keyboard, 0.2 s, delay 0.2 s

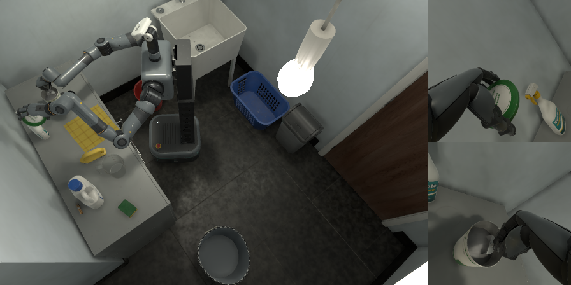R -943 1569 1010, 1 99 14, -100 -1 9, 0, tips 17 38 123, 23 46 120, 6 57 124, -14 42 56. L -828 1327 695, -49 87 -4, 87 49 6, 96, tips 16 10 122, 30 -111 121, 6 -113 121, -18 -106 121. Base. Camera 1711, 6 92 39, 100 -7 0

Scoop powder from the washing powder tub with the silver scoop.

R> r2 w5 k6 l1 L> x6
